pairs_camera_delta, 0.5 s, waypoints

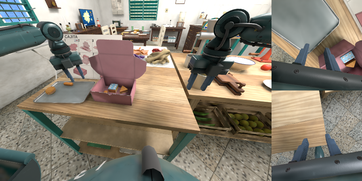R 250 -15 373, 0 76 65, 99 8 -10, 45. L -309 -68 480, 5 73 68, 87 -37 33, 40. Base. Camera 1189, 0 -77 -64

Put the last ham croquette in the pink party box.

R: position x=+0 y=+0 z=+0 | L: position x=-100 y=-18 z=+54 rotation rx=+2.3 ry=-26.6 rz=-25.8 | base forward=+0 left=+0 turn_left=+0.0
